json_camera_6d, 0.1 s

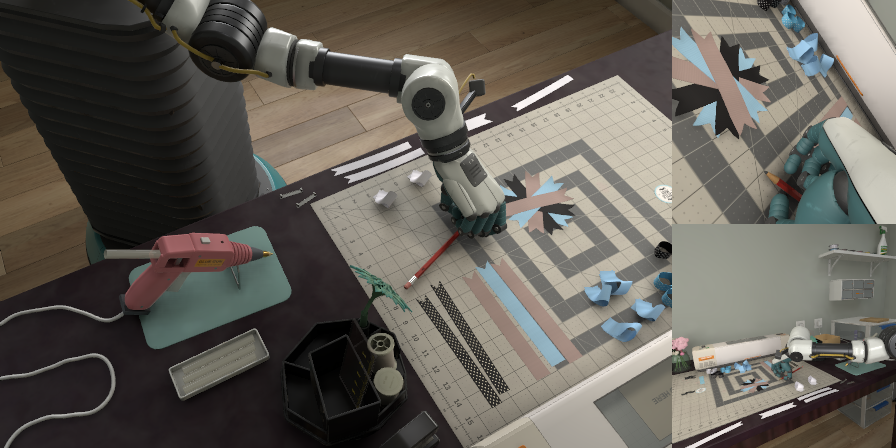R 199 3 937, -8 64 76, 74 55 -38, 12, tips 17 28 106, 17 65 108, 6 44 74, -10 40 66, -21 39 60. Camera 1532, 0 -57 -82
{"arm": {"position": [0.199, 0.003, 0.937], "rotation": [0.663, -0.537, 0.522, 0.745, 0.547, -0.382], "gripper": 0.012, "thumb": [0.017, 0.028, 0.106], "index": [0.017, 0.065, 0.108], "middle": [0.006, 0.044, 0.074], "ring": [-0.010, 0.040, 0.066], "little": [-0.021, 0.039, 0.060]}}

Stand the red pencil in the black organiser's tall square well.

{"arm": {"position": [0.199, 0.006, 0.942], "rotation": [0.662, -0.537, 0.523, 0.745, 0.547, -0.382], "gripper": 0.012, "thumb": [0.017, 0.028, 0.106], "index": [0.017, 0.066, 0.107], "middle": [0.006, 0.044, 0.074], "ring": [-0.010, 0.040, 0.066], "little": [-0.021, 0.039, 0.060]}}
